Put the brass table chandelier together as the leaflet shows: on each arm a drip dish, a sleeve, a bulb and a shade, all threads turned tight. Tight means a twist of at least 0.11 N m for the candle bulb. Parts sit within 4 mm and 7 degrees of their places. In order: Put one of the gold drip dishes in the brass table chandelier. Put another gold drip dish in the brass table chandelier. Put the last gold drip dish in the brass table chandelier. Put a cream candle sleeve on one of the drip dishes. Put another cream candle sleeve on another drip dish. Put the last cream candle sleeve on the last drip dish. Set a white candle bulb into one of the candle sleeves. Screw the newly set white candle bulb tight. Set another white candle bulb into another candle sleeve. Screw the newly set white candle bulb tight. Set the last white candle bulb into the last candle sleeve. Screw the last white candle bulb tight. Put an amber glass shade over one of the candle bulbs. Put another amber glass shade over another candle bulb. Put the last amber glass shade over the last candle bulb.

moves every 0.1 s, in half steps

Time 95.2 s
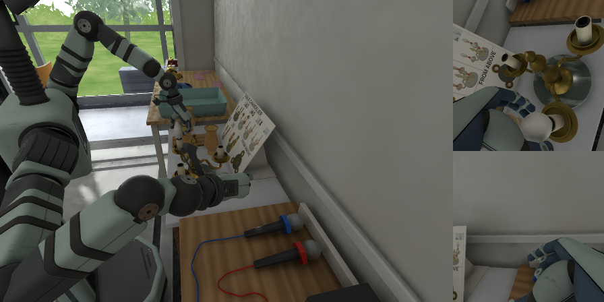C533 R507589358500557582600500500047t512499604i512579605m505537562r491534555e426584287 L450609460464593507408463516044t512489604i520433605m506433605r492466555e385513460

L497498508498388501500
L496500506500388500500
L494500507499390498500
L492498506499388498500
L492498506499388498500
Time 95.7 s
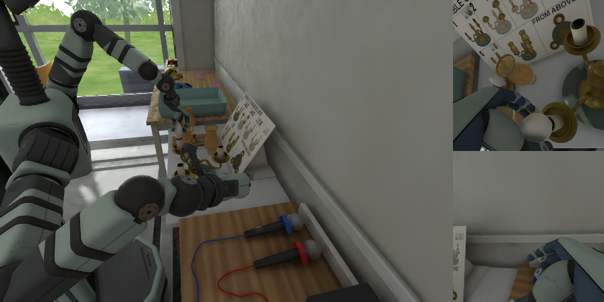C533 R507589358500557582600500500047t512499604i512579605m505537562r491534555e426584287 L449609461478593470445463425044t512489604i520433605m506433605r492466555e386513457

L491500504500390500500
L490500502498390501500
L489500501498390501500t500498500i500502500m500501500
L492500502500408500500t500494500i500505500m500505500
L494500501500430500500t500491500i500509500m500508500
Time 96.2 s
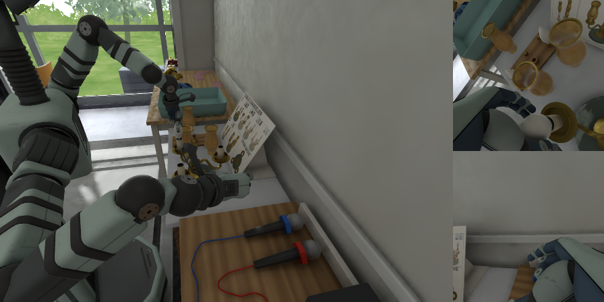C533 R507589358500557582600500500047t512499604i512579605m505537562r491534555e426584287 L449609461510593464525463411039t512487604i520436605m506435605r492466555e390516456

L496498500499460498500t500489500i500511500m500511500
Lt500501500i500511500m500511500
Lt501497500i500501500m500500499
L497500499500506500500t502491498i499501498m499501498r500500499
L501500497500526500500t503483497i499502498m499501498r500500497
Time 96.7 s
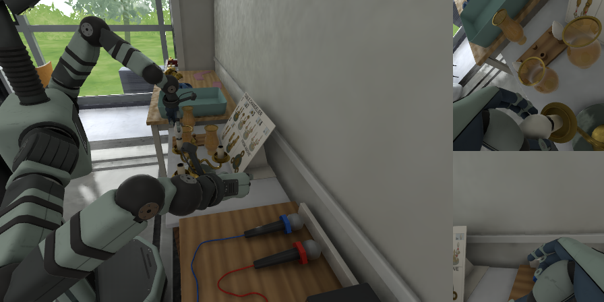C533 R507589358500557582600500500047t512499604i512579605m505537562r491534555e426584287 L449609461515593466535463414033t512486605i520441606m506440605r492466555e391517457

L502498499500552500500t502485498m500503499
L502498504500580500500t501487498i499507499m500506499
L503500503500600500500i499508499r500500498
L505500502502610499500r500500498
L504500500502612499500r500500498
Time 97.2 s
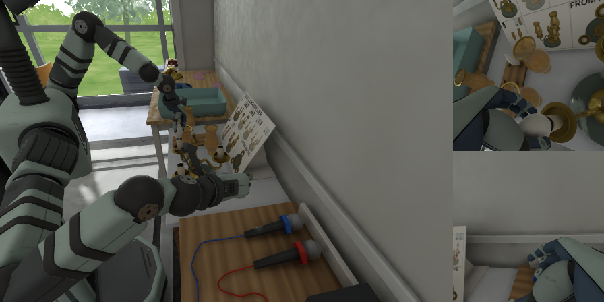C533 R507589358500557582600500500047t512499604i512579605m505537562r491534555e426584287 L449609460484593467460463416031t513484605i519440605m505440605r492466551e387514455

L504500498500610500500
L503500497500610500500r500500498
L502500495500612500500
L500498496500612500500
L499500494500612500500t499487497r500499498
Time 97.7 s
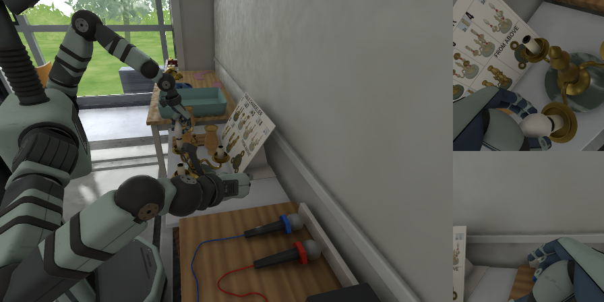C533 R507589358500557582600500500047t512499604i512579605m505537562r491534555e426584287 L450609460463593496408463488031t514484605i519440605m505440605r492466549e385513459

L497500495500612500500
L495500494500612500500
L495500494501612502500
L494500496503612501500r500499499
L492500497502612499500
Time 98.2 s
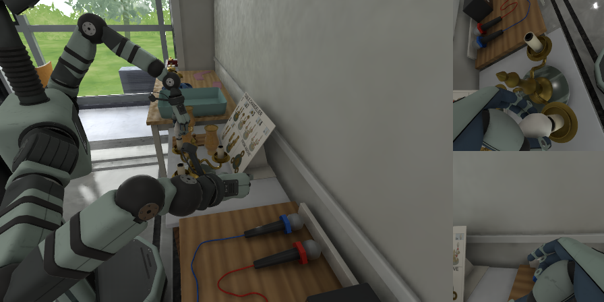C533 R507589358500557582600500500047t512499604i512579605m505537562r491534555e426584287 L449609459477593529441463571031t513484604i520440605m505440605r492465547e388515461

L492500497500612500500
L491500500501612502500t498487498i500506499
L491500500503612501500
L490500502503612501500
L491500504503612501500
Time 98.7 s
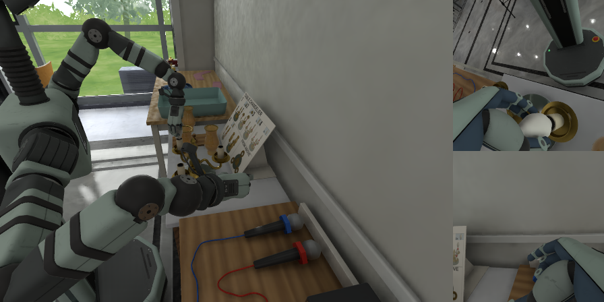C533 R507589358500557582600500500047t512499604i512579605m505537562r491534555e426584287 L449609459509593537519462591031t513483605i520440606m505440605r492464546e393518457

L491500504503608501500
L493500503503592501500e512508474
L495500504503572501500e503504488
L496500502500540500500
hold
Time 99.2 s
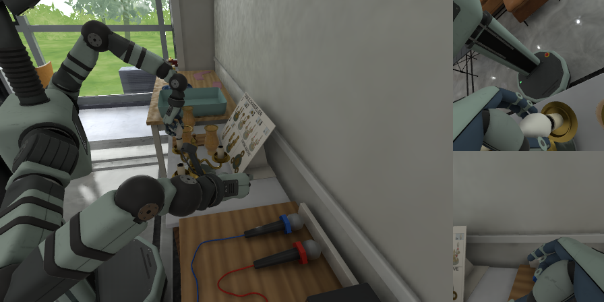C533 R507589358500557582600500500047t512499604i512579605m505537562r491534555e426585287 L448609460531593522575462555031t512483605i520440606m505439605r492464546e394519451

hold
L498500501502500499500
hold
Lt499491498i499505499m500504499
L497498499t500497500i500502500m500501500
Lt500501500i500499500m500499500
hold
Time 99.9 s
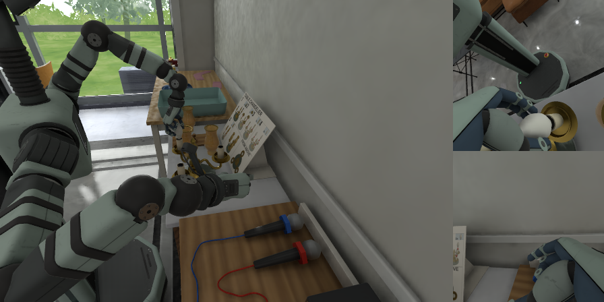C533 R507589358500557582600500500047t512499604i512579605m505537562r491534555e426585287 L448609459531593522575462555033t512485605i521439606m505439605r492464546e394519451

L499498498500496500500i500499500m500499500
L499498498500474500500t500501500i500499500m500499500
L499500498500448500500t500503500i500497500m500497500
L502500499500420500500t500506500i500493500m500494500r500501503
L504498498500402500500t500505500m500495500r500502505
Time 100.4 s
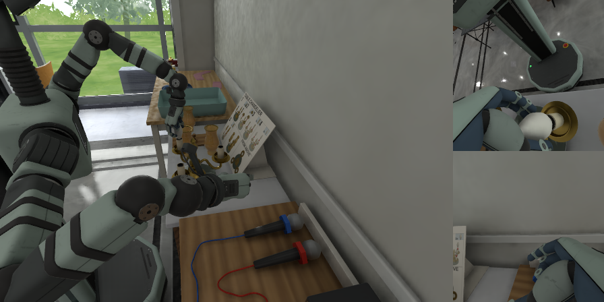C533 R507589358500557582600500500047t512499604i512579605m505537562r491534555e426585287 L449609459518592533545462581043t512489605i521434606m505434605r492465548e393519455

L504498498500390500500t500502500i499497500m500497500r500502507
L504498498499388498500
L504498500499388498500r500500504
L503498503499388498500t501499500
L504498505499390498500e482492524
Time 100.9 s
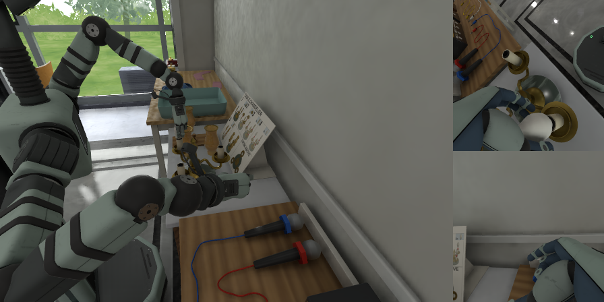C533 R507589358500557582600500500047t512499604i512579605m505537562r491534555e426585287 L449609459482592534456462581045t512490605i520432606m505432605r492466555e389517463

L503498505499390498500r500500501
L503498505497390499500
L501498506497388499500
L499498507500388500500
L497500508500388500500
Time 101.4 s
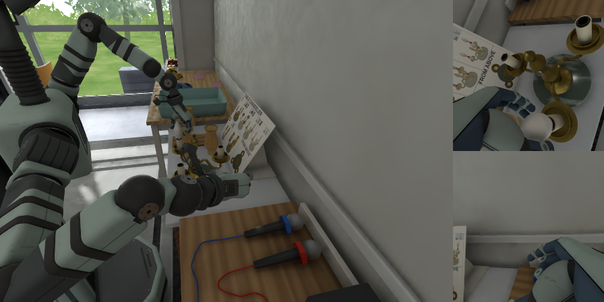C533 R507589358500557582600500500047t512499604i512579605m505537562r491534555e426585287 L450609460462593503408462506045t513489605i520432606m505432605r492466555e385514465

L497500508499390498500
L497498508499388498500
L494498507499388498500
L494500505499388498500
L491500504500390500500
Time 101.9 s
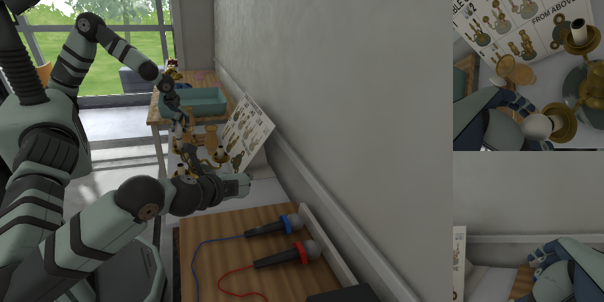C533 R507589358500557582600500500047t512499604i512579605m505537562r491534555e426585287 L450609460478593470445463425045t513489605i520432606m505432605r492466555e386514461

L491500504500390500500
L490500502499390498500
L490500502499392498500t500499500i500501500m500502500
L490500502500408500500t500495500i500505500m500505500
L494498501500428500500t500492500i500508500m500509500
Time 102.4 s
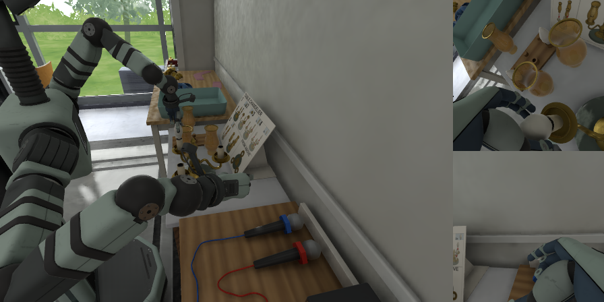C533 R507589358500557582600500500047t512499604i512579605m505537562r491534555e426585287 L449609461510593465526464410040t513487605i520435606m505435605r492466555e391518460

L495498498499460498500t500489500i500511500m500511500
Lt500494500i500512500m500512500
L496500502t500498499i500502499m500502499
L498500501498506501500t501493498i499503498m500503498r500500499
L499500498498526501500t501486497i499503498m500504497r500500497
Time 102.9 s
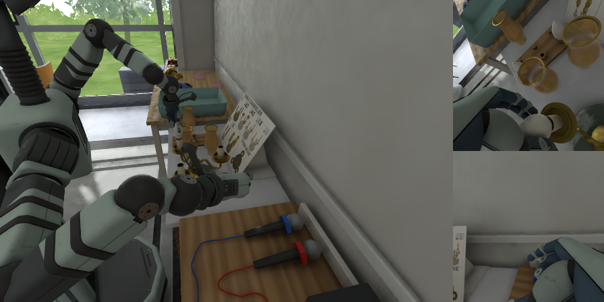C533 R507589358500557582600500500047t512499604i512579605m505537562r491534555e426585287 L449609461514593466534463414033t513485605i520440606m505440606r492466555e392519460

L500500500500552500500t501484497i499506499m500506498
L503498501500580500500
L504498500500600500500t500486497r500500498
L504500500500610500500i499507498r500500498
L504500498500612500500m500507498r500500498
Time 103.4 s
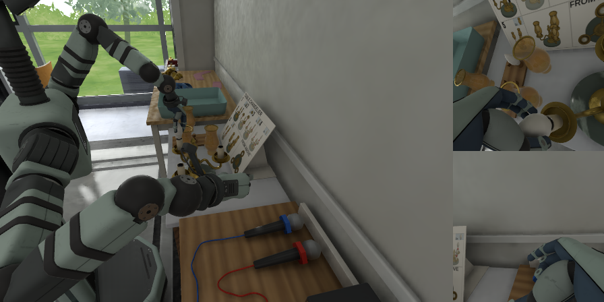C533 R507589358500557582600500500047t512499604i512579605m505537562r491534555e426585287 L449609460484593467460463416031t513483604i520440605m505440605r492466551e388515460

L503498497500610500500
L503498497500612500500r500500498
L502500495500612500500
L500498496500612500500
L499498494500612500500t499487497r500499498
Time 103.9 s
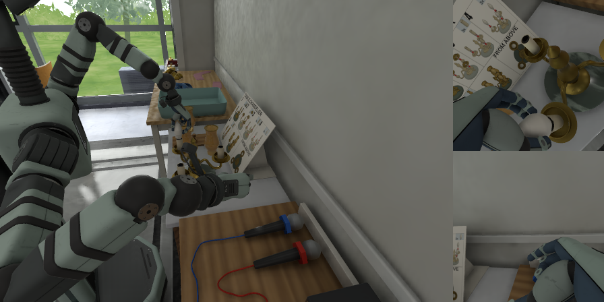C533 R507589358500557582600500500047t512499604i512579605m505537562r491534555e426585287 L450609460463593496408463489031t514483604i520440605m505440605r492466549e385514463

L497500495500610500500
L497500495501610502500
L495498494501612502500
L493498494501612502500i500506499m500506498r500499499
L492500497500612500500
